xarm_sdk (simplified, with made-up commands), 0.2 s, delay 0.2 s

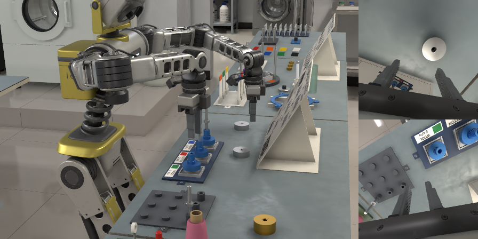R 359 -191 996, 0 1 -100, 20 98 1, 30. L 441 323 887, 0 0 -100, -21 98 0, 76. Base. Camera 768 -1701 1567, -27 91 -32, 96 28 -2
right.set_servo_cartesian([358.5, -191.4, 996.2, 179.7, 0.0, 168.4])
right.set_gripper_position(233)
left.set_servo_cartesian([441.1, 322.9, 886.7, 179.8, -0.2, -167.9])
left.set_gripper_position(585)
base.move(0.0, 0.0, 0.0)

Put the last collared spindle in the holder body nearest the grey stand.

right.set_servo_cartesian([377.5, -292.6, 991.6, 180.0, 0.1, 168.3])
left.set_servo_cartesian([441.2, 323.0, 887.0, 179.8, -0.3, -167.9])
